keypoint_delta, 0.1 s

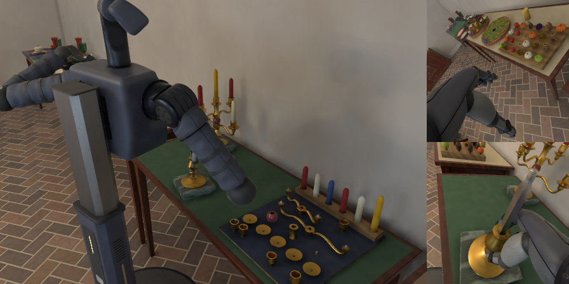R -109 772 1301, -37 93 9, 12 -5 99, 36, tips 16 20 124, 24 71 125, 6 70 125, -11 43 56, -22 42 51. L -642 506 1567, 0 100 0, 19 0 -98, 96, tips 15 12 123, 21 -106 124, 4 -106 125, -13 -107 122, -28 -104 102. Camera 889, -1 45 89, 100 3 0

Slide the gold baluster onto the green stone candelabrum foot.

R501518500503500516499501486t500516497i499492498m500491497r500500500l501499500 L501500500499500500499499500
